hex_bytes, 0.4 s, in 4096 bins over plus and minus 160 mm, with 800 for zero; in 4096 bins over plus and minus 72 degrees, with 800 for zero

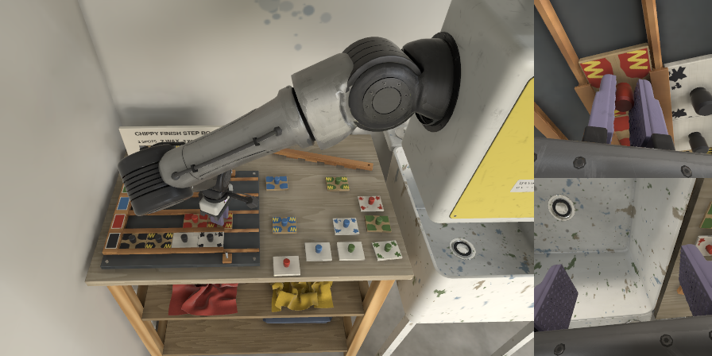R 565 715 643, -14 99 -2, -95 -14 -27, 94. L -130 883 657, 0 100 0, -40 0 -92, 16. Base. Camera 1743, 0 74 67, 100 0 0

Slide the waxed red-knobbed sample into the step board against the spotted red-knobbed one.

800800800800800800000728864800803803800B2D800800800
